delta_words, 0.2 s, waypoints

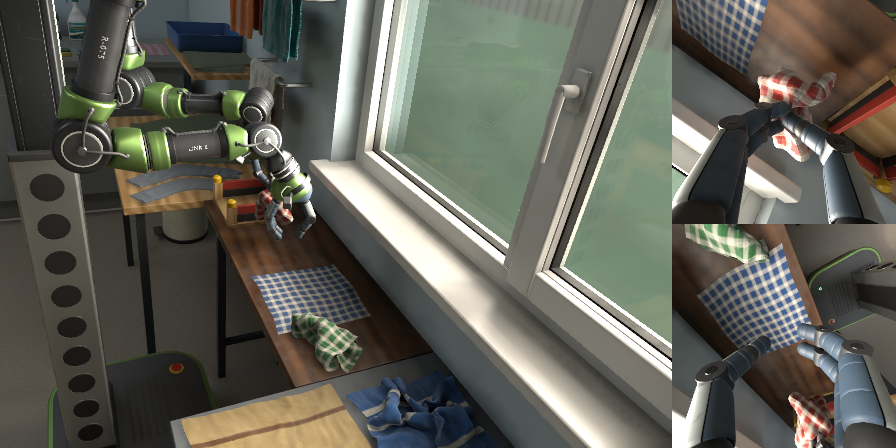R -48 620 1071, 0 100 0, -100 0 -4, 28, tips 0 -23 145, 12 22 147, -12 22 146. L -116 631 1342, 42 91 -8, -68 37 63, 0, tips 0 6 144, 12 -3 146, -12 -6 146. Base. Camera 822, 5 48 88, 99 -10 0

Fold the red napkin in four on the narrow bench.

R right 0 open 1t500500500i500500500m500500501 L left 4 up 13 away 16 tipnear 4 ccw 9 tipright 6t500471481i500523486m500525486 B500500500
